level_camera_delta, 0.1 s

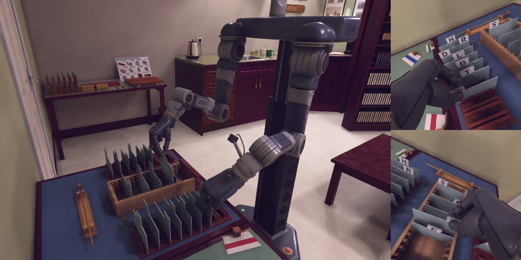R -123 454 844, 9 96 -28, -89 -5 -46, 0, tips 15 40 124, 24 53 126, 7 53 125, -10 43 56, -22 42 51. L 47 504 620, -21 94 27, 86 5 50, 3, tips 15 -38 125, 23 -56 126, 6 -56 125, -10 -40 66, -21 -39 60. Base. Camera 600, 0 39 92, 100 -1 0

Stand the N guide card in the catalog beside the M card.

R497505504496500498500t503516494i498491497m499493497r500500500l500500500 L500500500500500500497t500495500i500506500m500505500l500500499 B500500500
